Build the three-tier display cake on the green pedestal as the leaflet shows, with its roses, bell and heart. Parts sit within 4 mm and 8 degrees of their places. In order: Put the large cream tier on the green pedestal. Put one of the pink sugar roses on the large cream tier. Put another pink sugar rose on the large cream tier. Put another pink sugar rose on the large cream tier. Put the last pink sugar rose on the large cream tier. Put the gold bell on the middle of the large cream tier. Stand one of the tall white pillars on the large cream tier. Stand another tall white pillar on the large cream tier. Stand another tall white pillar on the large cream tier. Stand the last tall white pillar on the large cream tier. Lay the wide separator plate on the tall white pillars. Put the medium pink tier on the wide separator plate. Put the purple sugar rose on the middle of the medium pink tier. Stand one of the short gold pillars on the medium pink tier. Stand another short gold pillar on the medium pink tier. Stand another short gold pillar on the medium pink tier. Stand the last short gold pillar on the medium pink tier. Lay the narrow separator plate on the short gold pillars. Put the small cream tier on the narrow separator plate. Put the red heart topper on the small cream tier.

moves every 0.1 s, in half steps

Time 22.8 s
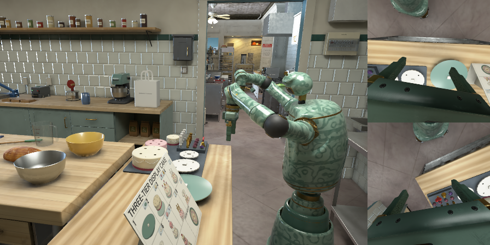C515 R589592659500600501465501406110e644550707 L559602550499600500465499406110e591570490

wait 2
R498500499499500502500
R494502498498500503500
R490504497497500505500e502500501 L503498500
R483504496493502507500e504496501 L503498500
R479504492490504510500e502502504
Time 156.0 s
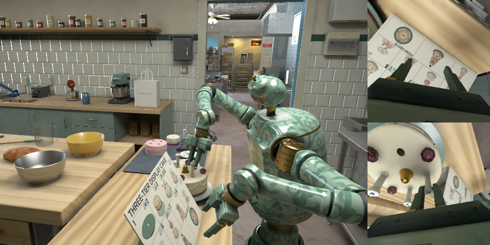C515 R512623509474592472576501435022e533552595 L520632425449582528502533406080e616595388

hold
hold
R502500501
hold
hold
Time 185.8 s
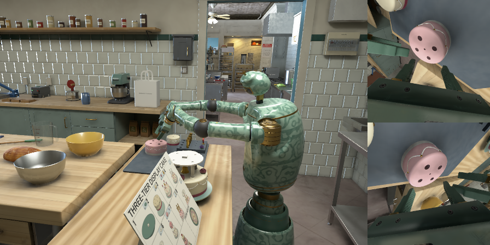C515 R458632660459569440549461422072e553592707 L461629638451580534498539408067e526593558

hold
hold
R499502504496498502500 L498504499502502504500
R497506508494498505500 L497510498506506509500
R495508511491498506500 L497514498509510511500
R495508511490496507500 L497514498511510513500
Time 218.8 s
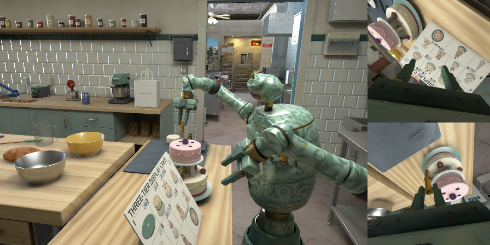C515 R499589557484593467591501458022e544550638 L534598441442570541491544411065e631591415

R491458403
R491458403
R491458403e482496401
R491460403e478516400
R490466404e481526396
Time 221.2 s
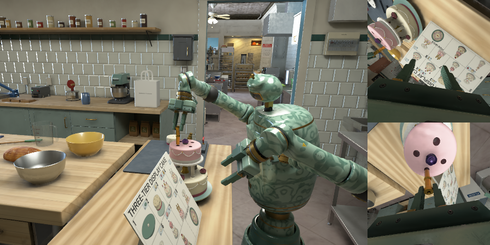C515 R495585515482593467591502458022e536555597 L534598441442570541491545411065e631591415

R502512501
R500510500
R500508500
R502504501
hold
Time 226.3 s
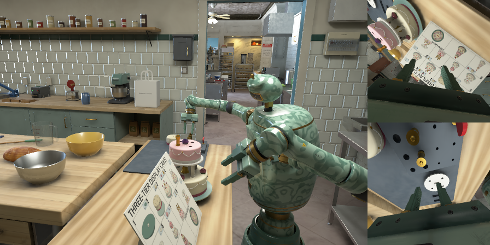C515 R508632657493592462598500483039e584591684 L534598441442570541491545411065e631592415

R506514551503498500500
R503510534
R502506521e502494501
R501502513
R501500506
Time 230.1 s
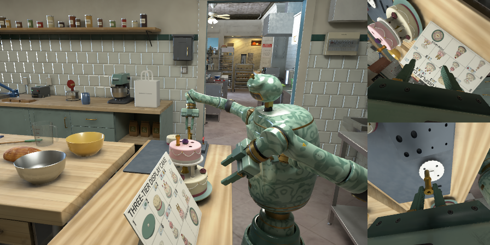C515 R509619641494593463599500484022e581589683 L534598441442570541491544411065e631591415

R502462398
R502462398
R500462400
R500462400
R500462400
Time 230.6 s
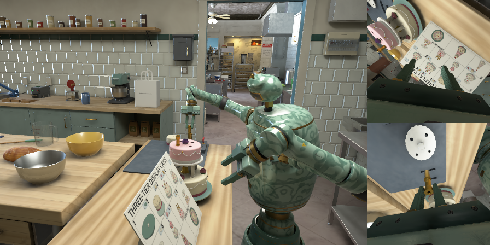C515 R509609613494593463599500484022e569583678 L534598441442570541491544411065e631591415

R500462400
R499462401e447464460
R500462400
R500460400
R500460400
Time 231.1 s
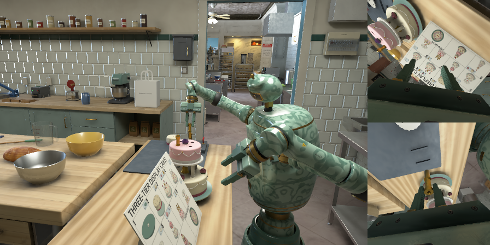C515 R509599586494593463599500484022e553573665 L534598441442570541491544411065e631591415

R500462400
R500462400499502502500
R499462401
R500460400
R500460400
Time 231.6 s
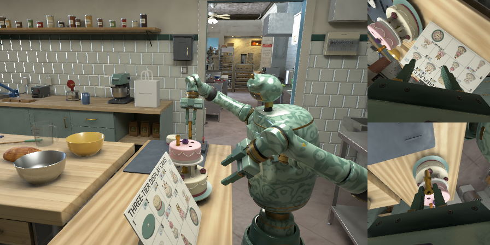C515 R509589559494593464599500483022e541562645 L534598441442570541491544411065e631591415

R500460400
R499460401
R499460401
R499462401
R500462400
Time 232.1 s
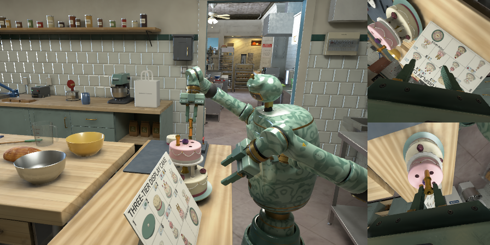C515 R510579531494593464599500483022e537553619 L534598441442570541491544411065e631591415

R499468401
R498488413
R497508432
R496520460
R499526484e496508495
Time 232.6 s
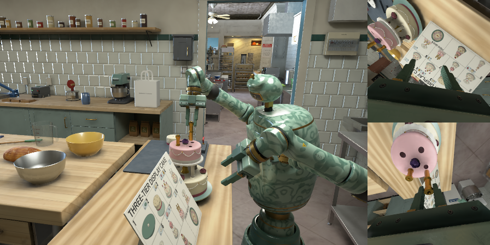C515 R510580513493593463599500483022e537552599 L534598441442570541491545411065e631591415

R500520497
R500510500
R499506502
hold
hold
hold
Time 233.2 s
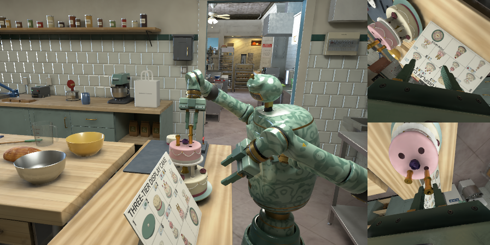C515 R510582513493593463599501483022e537553599 L534598441442570541491545411065e631592415

hold
R502502501
R500508503
R500512503
R500514503
R499514502
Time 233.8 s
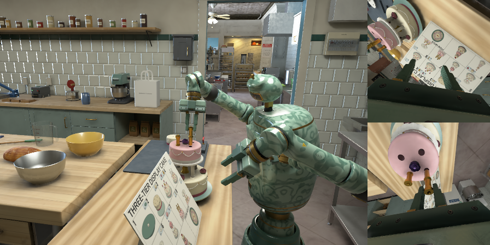C515 R510585513493593463599501483022e536554601 L534598441442570541491545411065e631592415

R500512500502500501500
R502510501
R502508501
hold
hold
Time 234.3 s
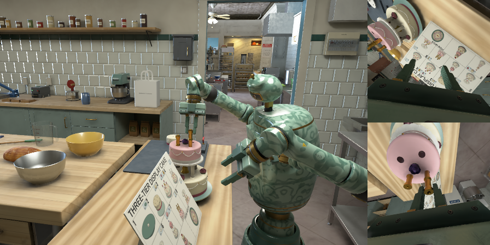C515 R509587513493593463599501483022e535555601 L534598441442570541491545411065e631591415

hold
hold
R502512501
R502526501
R500530500
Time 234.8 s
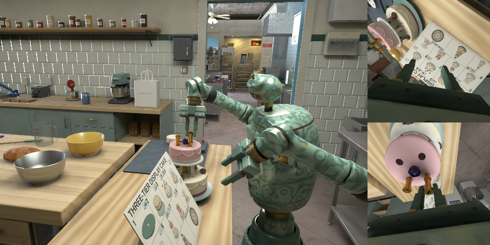C515 R509591513493593463599501483022e534556602 L534598441442570541491545411065e631591415

R500526500
R502518501
R502512501500500500514
hold
hold
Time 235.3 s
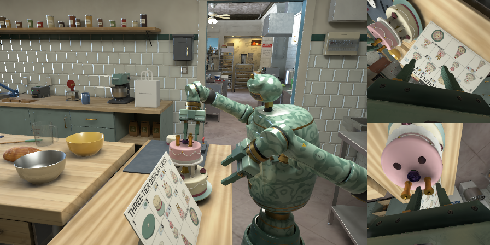C515 R509595513493593464599501483036e533559603 L534598441442570541491545411065e631592415

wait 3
R502492501
R502482501
R500472500
R502470504
R502488528
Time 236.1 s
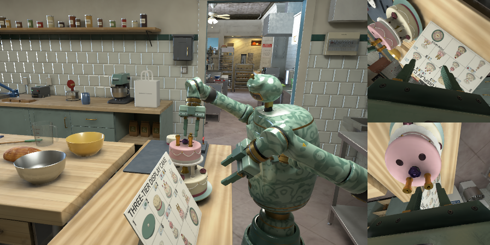C515 R509590514493593464599501483036e534556602 L534598441442570541491545411065e631591415

R503508558
R501522584
R501526599
R503530603e507520603
R503530603e516520602
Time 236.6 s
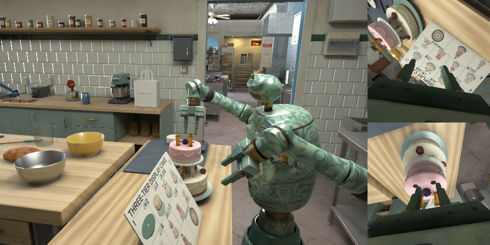C515 R510595535492593463599502483036e534560625 L534598441442570541490545411065e631591415

R503530603
R503530603
R502530604
R503530603
R504528604
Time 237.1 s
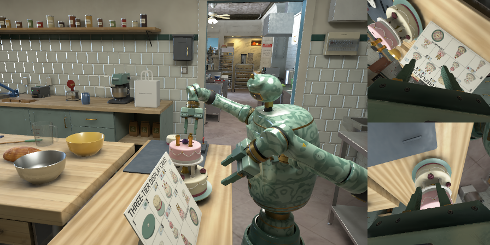C515 R510603563492592463599502483036e541569650 L534598441442570541490545411065e631591415

R504528604
R502530604
R501530602500498497500
R502530604
R503530603
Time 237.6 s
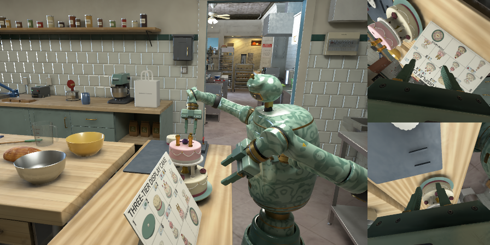C515 R510611591493592462599500484036e556579669 L534598441442570541490545411065e631591415

R503530603
R503528603
R502528604
R502528604
R501528602
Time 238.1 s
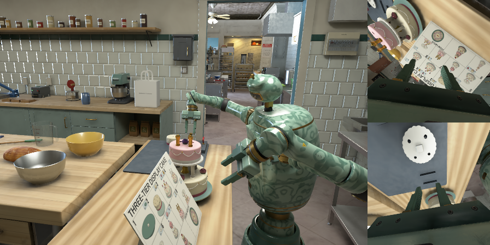C515 R510619619494592462599500484036e573586680 L534598441442570541491545411065e631591415

R502528600
R503528603
R503528603502500501503
R503528603
R501528602
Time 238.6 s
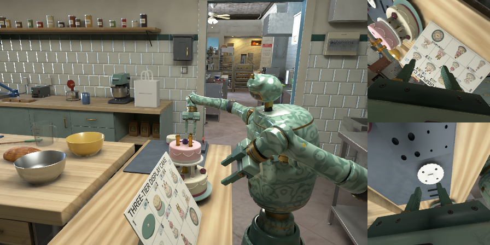C515 R511626644494592462599500484039e584590684 L534598441442570541491545411065e631591415

R501528602
R501528599
R502524587
R501520574
R500514554
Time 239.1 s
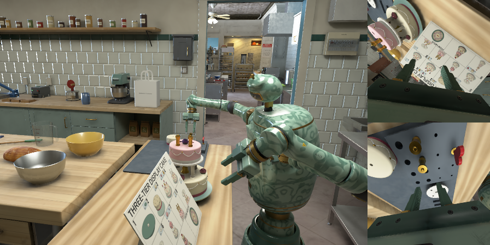C515 R511634672494592462599500484039e587591685 L534598441442570541491545411065e631591415

R500508534
R500506520
R499504512
hold
hold
